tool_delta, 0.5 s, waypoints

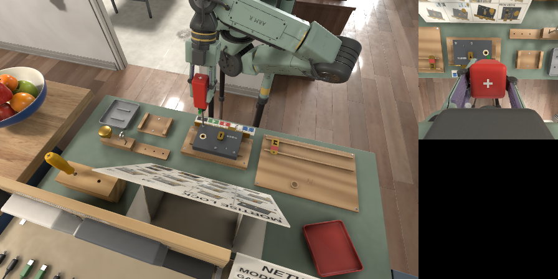R -33 469 472, -8 95 -29, -96 0 27, 41. Base. Camera 687, -2 84 54, 100 2 0

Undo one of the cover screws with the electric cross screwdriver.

R513494485500500500488 B500500500
